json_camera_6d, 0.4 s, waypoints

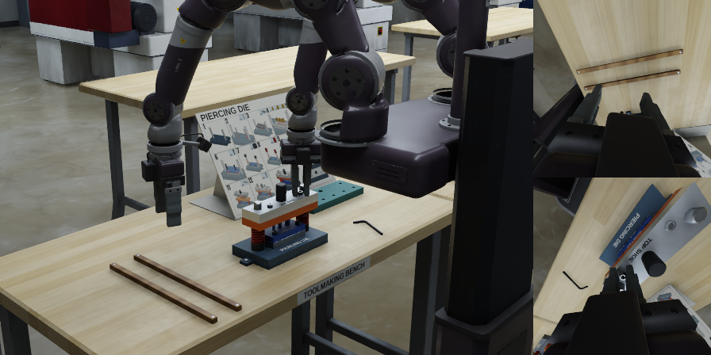R 81 30 1714, 0 94 33, -100 3 -7, 16. L -201 73 1467, 0 94 33, -41 -31 86, 70. Base. Camera 736, 0 -94 -33
{"right": {"position": [0.081, 0.030, 1.714], "rotation": [0.078, 0.329, -0.941, -0.997, 0.029, -0.072], "gripper": 0.016}, "left": {"position": [-0.201, 0.073, 1.467], "rotation": [-0.913, 0.134, -0.385, -0.407, -0.307, 0.860], "gripper": 0.070}, "base": [0.000, 0.000, 0.000]}

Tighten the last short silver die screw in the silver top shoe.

{"right": {"position": [0.085, 0.029, 1.718], "rotation": [0.810, 0.190, -0.556, -0.587, 0.271, -0.763], "gripper": 0.016}, "left": {"position": [-0.200, 0.073, 1.467], "rotation": [-0.910, 0.136, -0.393, -0.415, -0.302, 0.858], "gripper": 0.070}, "base": [0.000, 0.000, 0.000]}
